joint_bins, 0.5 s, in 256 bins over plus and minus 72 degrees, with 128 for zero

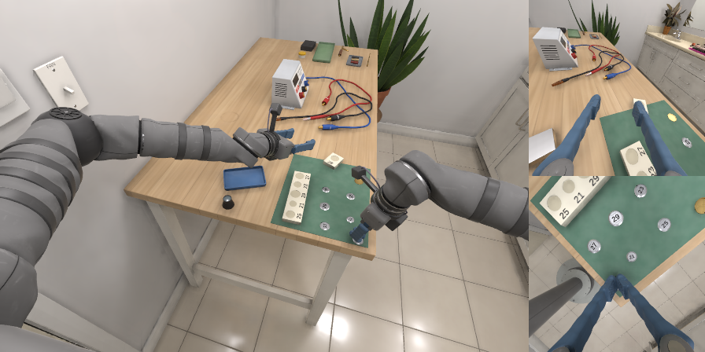R joints 73 42 -89 109 -134 89 -12, 497 -135 21, 10 14 -98, 81 -59 0, 0. L joints 81 33 -106 89 14 -31 -84, 742 59 105, 79 -45 -42, -50 -87 -1, 64. Camera 98 18 605, 67 16 -72, 23 -97 0

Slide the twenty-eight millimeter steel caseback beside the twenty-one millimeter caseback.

129 124 128 124 129 128 126 12 128 128 128 128 128 128 128 132
